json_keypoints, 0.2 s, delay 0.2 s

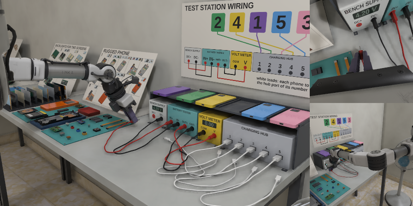R 886 127 37, 46 -20 -87, -39 -92 1, 11. Camera -11 -479 407, 84 47 -27, 49 -87 -1
{"arm": {"points": [831.5, 151.2, 141.2, 892.6, 141.2, 37.2, 880.3, 112.5, 37.5]}}

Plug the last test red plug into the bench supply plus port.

{"arm": {"points": [863.1, 118.8, 159.6, 922.8, 108.5, 55.5, 916.3, 89.3, 55.7]}}
